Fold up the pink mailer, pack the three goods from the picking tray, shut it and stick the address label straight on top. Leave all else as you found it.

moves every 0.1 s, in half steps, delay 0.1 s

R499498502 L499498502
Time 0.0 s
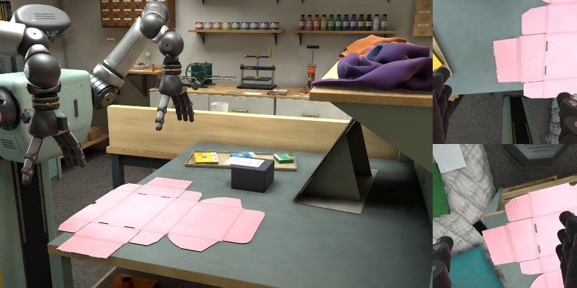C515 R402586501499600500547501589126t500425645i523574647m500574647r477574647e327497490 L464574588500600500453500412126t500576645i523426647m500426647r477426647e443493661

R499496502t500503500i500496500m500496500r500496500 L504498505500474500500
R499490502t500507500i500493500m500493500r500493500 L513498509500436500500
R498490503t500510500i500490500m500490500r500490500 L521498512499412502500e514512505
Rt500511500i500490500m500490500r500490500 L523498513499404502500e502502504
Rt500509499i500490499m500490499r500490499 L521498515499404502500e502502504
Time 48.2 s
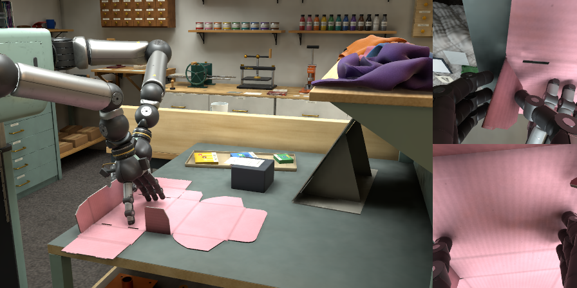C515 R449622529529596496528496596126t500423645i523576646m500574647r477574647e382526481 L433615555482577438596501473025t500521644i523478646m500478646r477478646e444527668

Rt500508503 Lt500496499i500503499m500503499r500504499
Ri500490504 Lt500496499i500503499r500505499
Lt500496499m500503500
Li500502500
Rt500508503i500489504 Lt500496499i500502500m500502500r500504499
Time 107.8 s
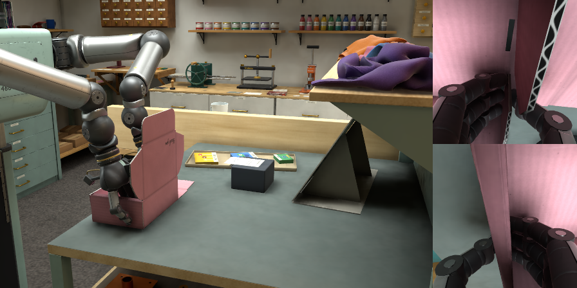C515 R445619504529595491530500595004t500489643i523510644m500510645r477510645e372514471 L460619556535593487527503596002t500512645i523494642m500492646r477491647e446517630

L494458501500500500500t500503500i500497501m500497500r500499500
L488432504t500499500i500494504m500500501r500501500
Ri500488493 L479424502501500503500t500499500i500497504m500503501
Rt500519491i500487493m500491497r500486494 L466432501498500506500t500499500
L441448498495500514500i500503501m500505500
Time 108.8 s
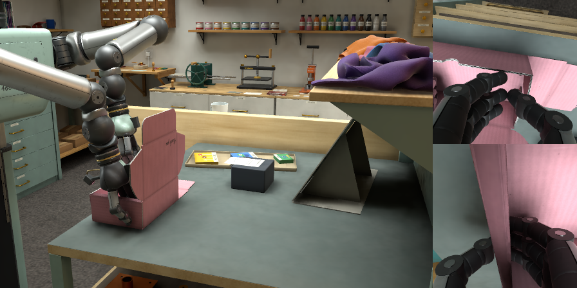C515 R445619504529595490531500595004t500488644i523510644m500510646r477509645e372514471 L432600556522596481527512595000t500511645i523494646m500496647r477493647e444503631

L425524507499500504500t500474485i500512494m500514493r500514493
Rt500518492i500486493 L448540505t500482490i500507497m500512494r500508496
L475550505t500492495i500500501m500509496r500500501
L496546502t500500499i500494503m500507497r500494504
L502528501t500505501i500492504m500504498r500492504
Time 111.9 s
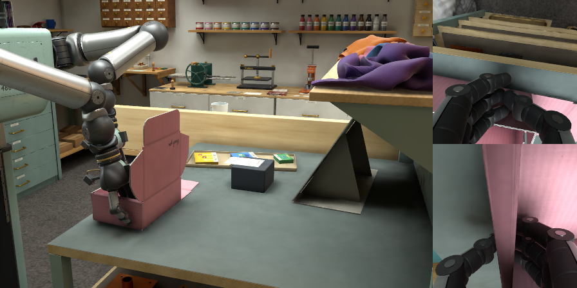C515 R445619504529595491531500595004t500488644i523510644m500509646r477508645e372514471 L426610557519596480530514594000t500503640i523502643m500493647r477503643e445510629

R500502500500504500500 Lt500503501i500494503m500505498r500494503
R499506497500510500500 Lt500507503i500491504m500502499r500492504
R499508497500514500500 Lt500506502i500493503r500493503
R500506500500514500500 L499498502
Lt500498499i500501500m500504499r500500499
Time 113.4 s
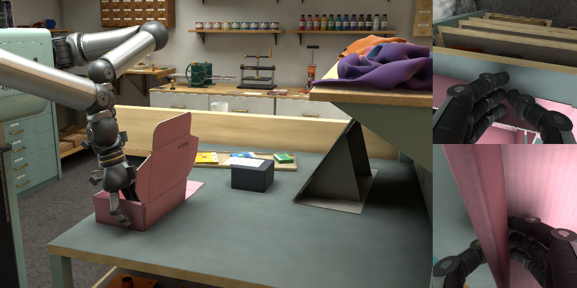C515 R446620505528595488540500592016t500482645i523515644m500516646r477515646e375516474 L426610557519596480530514594000t500510644i523496647m500494647r477496647e445510629

R498498503i500510503m500502501 Lt500496501m500502500
Rt500499500i500508502m500499500 Lt500495498i500503499m500505498r500503499
Rt500501500i500500501 Lt500486492i500508496m500510495r500508496
Ri500497500m500498500 Lt500491496i500505498m500508497r500504498
Ri500495500 Lt500498499i500499500m500504498r500499500
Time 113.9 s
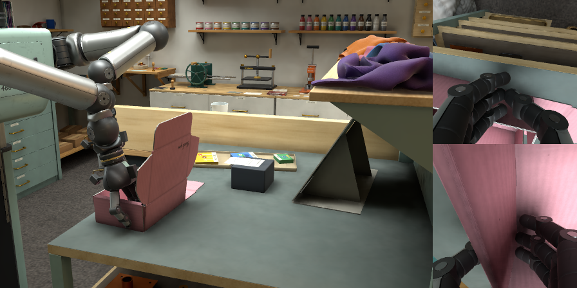C515 R446620506528595488540500592025t500478645i523526647m500520647r477520647e375516474 L426610557519596480530514594000t500506644i523500645m500494647r477501645e445510629

Ri500497500m500499500 Lt500501500m500504499
Ri500495500 L498494503m500503499
Rt500503499i500498499m500498499r500498499 L497468508500508500500t500504500i500494501m500499499r500494501
Rt500506498i500497499m500496499r500496499 L502442511500516500500t500510500i500487501m500491499r500486501e495460533
Rt500507498i500497499m500495499 L531442512503514495500t500514501i500484501m500490500r500484501
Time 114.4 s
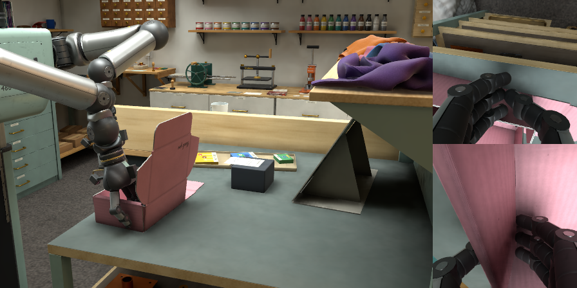C515 R446620506528595488540500592023t500479645i523522647m500520647r477519646e375516474 L426606558518596479534514593000t500509644i523496646m500493647r477496646e445506633

R499498502m500496499 L563458511507508493500t500513501i500485501m500486500r500485501
Rt500504499 L585476507508502491500t500508501m500491500
Rt500502500 L594488504507500490500t500504500i500495500
Rt500501500m500498500r500499500 L599498497504500491500e501502506
Ri500501500m500499500 L599506493501500491500r500499500e501506498
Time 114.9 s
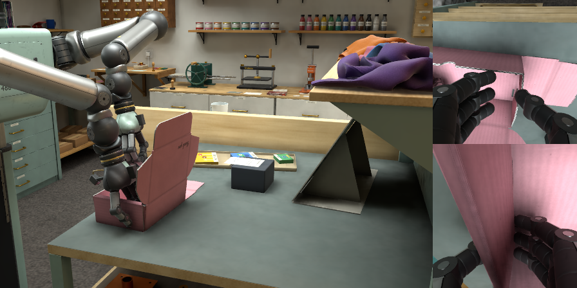C515 R447621505528595488540500592019t500481644i523520646m500518646r477517646e375516474 L446598559524596483539506592026t500522645i523480647m500479647r477480647e444502638

Rt500501500i500501500e505496506 L584518490501498491500
Rt500499500 L567530490t500498500i500502500m500502500r500502500
Rr500499500 L541544494501500496500t500495500i500505500m500505500r500506500
Rr500501500 L518554495m500505500
Rm500499500 L503556499t500495500i500505500m500505500
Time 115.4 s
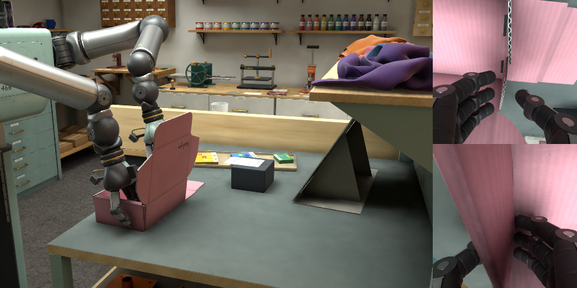C515 R447620506528595488540500592021t500480645i523521646m500518647r477517646e376515474 L465606557528595484539503592022t500521645i523482647m500482647r477482647e446508635

L497552501t500496499i500502499m500502499r500502499
L497530501t500499500i500501500m500502500r500501500
Lt500498499i500501499m500502499r500502499
Lt500494498i500503499m500504499r500504499
Lt500498500i500502500m500502500r500502500
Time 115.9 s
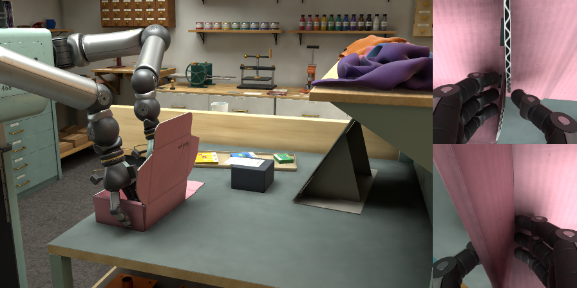C515 R447620506528595488540500592022t500479645i523521646m500519647r477518646e375515474 L465615556529594484539504592014t500517644i523485646m500486646r477486646e446513634

Lt500497501i500503501m500504501r500504501
Lt500498501i500503501m500503501
Lt500497500i500504500m500504500r500505500
Lt500496500i500505500m500506500r500506500
Lt500498500i500505500r500501499
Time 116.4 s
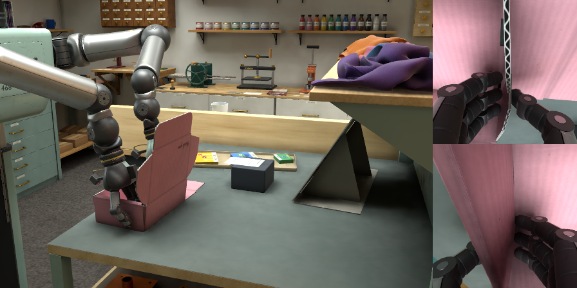C515 R447620506528595488540500592022t500479645i523521646m500519647r477518646e375515474 L465615556529594484539504592005t500513645i523490646m500490647r477490647e446513634

Lt500501500i500505500m500505500r500501499
Lt500499500i500500499m500501500r500503499
Lt500493497i500502499m500503498r500507498
Lt500487494i500504498m500505497r500509497
Lt500484492i500506497m500507496r500510496
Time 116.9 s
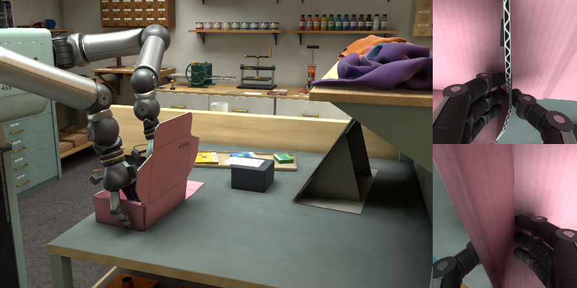C515 R447620506528595488540500592022t500479645i523521646m500519647r477518646e375515474 L465615556529594484539504592000t500512645i523494646m500494647r477491647e446513634

Lt500487494
Rt500499500i500498500m500500499r500501500 Li500504498m500508496r500510496
hold
Rm500500499 L498500503
L496508502m500508497
Ri500498500 L494516501
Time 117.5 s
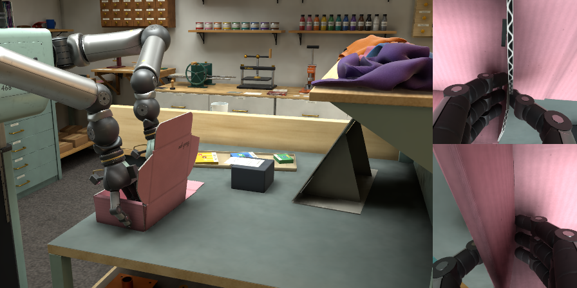C515 R447620506528595488540500592023t500479645i523521647m500520646r477519646e376515474 L465616556529594484539504592000t500510644i523496645m500494646r477492647e446513634

L494524501
Ri500497500 L496526502
L501520503
hold
Ri500497499
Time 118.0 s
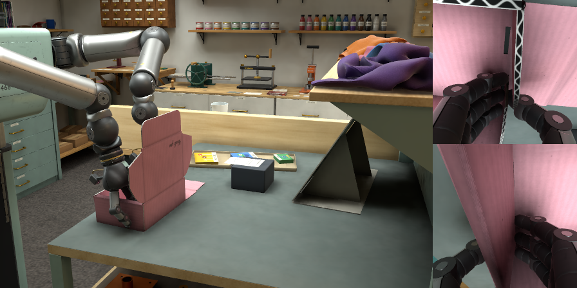C515 R446620506528595488540500592023t500479645i523520647m500519646r477519646e376515475 L464618556530594483539504592000t500509643i523495645m500494646r477493646e446515633

Ri500497499 L501516503
Rt500501500r500499500
R499498497t500504500i500498499m500496500r500495500
R498498496500502500500
R499498494t500504500i500499499r500495500
R499498494t500504500m500501500r500501500
R499498494t500504500m500502500
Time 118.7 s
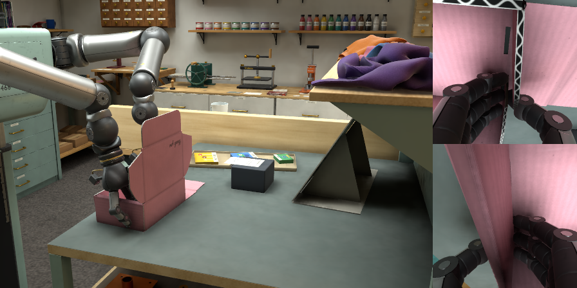C515 R446620505528595488541500591017t500482645i523518646m500517647r477516647e375515474 L464618556530594483539504592000t500509643i523495645m500494646r477493646e446515633

R499498494t500504500i500501500
R499498497500502500500t500504500
Rt500504500i500501500
Rt500504500r500498499
Rt500504500
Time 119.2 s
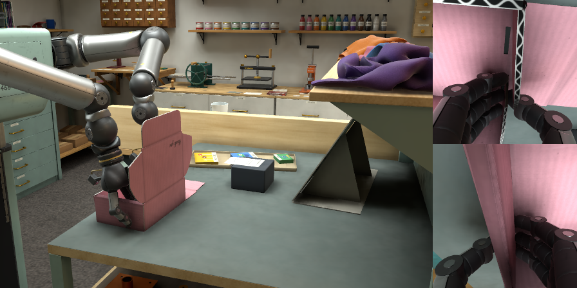C515 R446620504528595487542500591015t500488645i523520646m500520647r477519647e375515474 L464618556530594483539504592000t500509643i523495645m500494646r477493646e447515633

R500496500t500504500
Rt500503499i500498500m500497499r500496499
R500494500t500512494i500493498m500491497r500490497
Rt500520488i500488496m500486495r500485495
R500496500t500522487i500488496m500487496r500485495
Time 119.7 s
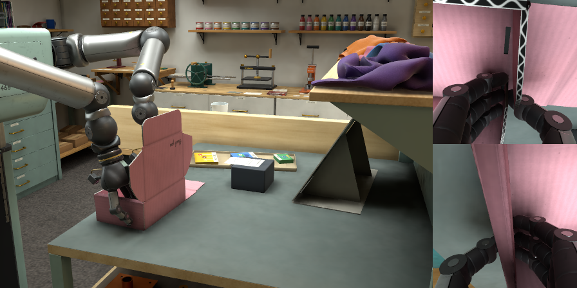C515 R446619504528595487542500591005t500493643i523516645m500516645r477516646e374515473 L464618556530594483539504592000t500509643i523495645m500494646r477493646e447515633

Rt500520488i500491497m500489496r500486495
Rr500486495
hold
R500498500
hold
R498498499
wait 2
L501512503t500491496i500504499m500506498r500506498
L501508503t500497499i500501500m500502500r500502500
L502504504t500501500i500499500m500499500r500499500
L502500504
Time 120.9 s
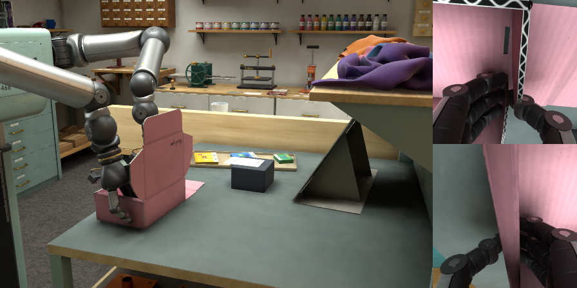C515 R446619503528595488542500591004t500494643i523515645m500515645r477516646e374514473 L464618556529594484539504592000t500510643i523494645m500493647r477493647e447515634

L501496503t500501500i500499500
L496490502501498503500i500498500m500499500r500500499e498488496
Rt500519490i500491497 L484486506506498516500t500503499i500496500m500497499r500498499
L472484512511500527500t500501499i500498500m500498499r500500499
R499498502 L467488513511502530500t500505500i500495501m500495500r500495500
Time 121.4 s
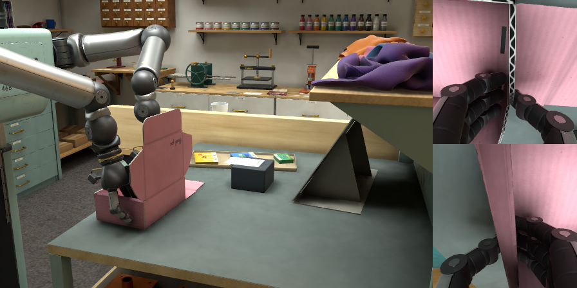C515 R446619503528595487542500591004t500494643i523515645m500515645r477516646e374514473 L462616557522597487538504592004t500512643i523492645m500491646r477490646e446512633

L465494515512500528500t500505501i500494501m500494501
L464496514509500526500i500494501
L465498512507500522500t500503501
Ri500490496r500486494 L479500510505500513500t500501501r500499500
Li500499500m500499500r500499500
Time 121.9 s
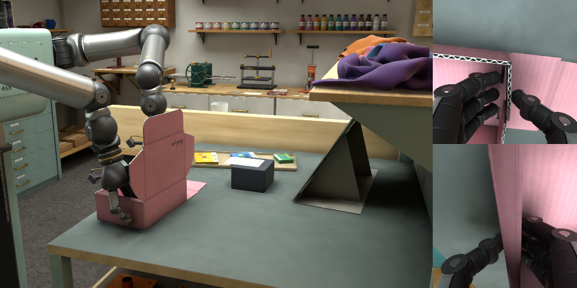C515 R446619503528595487542500591004t500494643i523515645m500515645r477516646e374514473 L453615561499600496538504592015t500517644i523485646m500485647r477485646e446513632

hold
Lt500499500i500501500m500502500r500501500
Lt500496500i500504500m500505500r500505500
Lm500505500
Lt500496500i500505500m500505500r500505500
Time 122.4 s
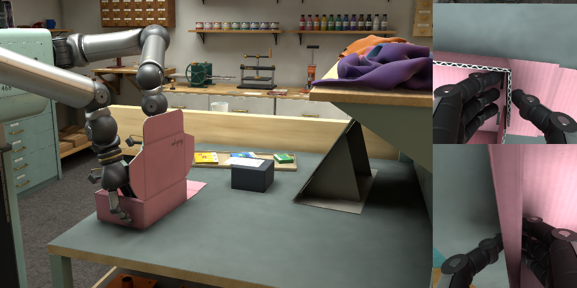C515 R446619503528595487542500591004t500494643i523515645m500515645r477516646e374514473 L453615561498600496538504592010t500515645i523487646m500488647r477488646e446513632

Lt500496500i500505500m500505500r500505500
Lt500496500i500505500m500505500r500505500
Lt500496500i500505500m500506500r500505500
Lt500495500i500505500r500504500
Lt500497499i500501499m500502499r500501499
